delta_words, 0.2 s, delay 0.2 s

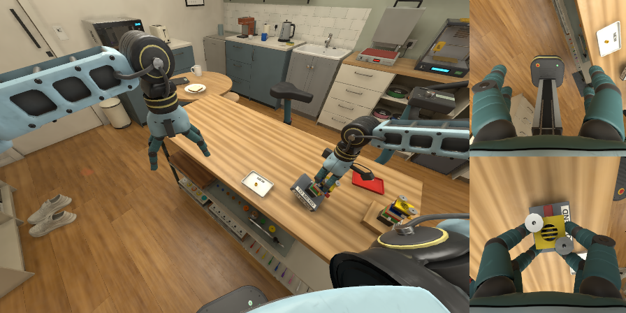R 326 471 337, 1 100 1, -79 1 -61, 40, tips 18 -26 131, 19 30 132, -19 18 131, -19 -16 131. L -142 295 297, 0 100 0, 94 0 35, 112, tips 19 66 131, 19 -66 131, -19 -66 131, -19 66 131. Base. Camera 606, 0 72 70, 100 0 0

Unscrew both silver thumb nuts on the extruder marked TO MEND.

R right 2 down 4 near 5 tipaway 0 close 10t500507497i500489497m500490496r500511496 L right 1 up 1 near 1 B500500500
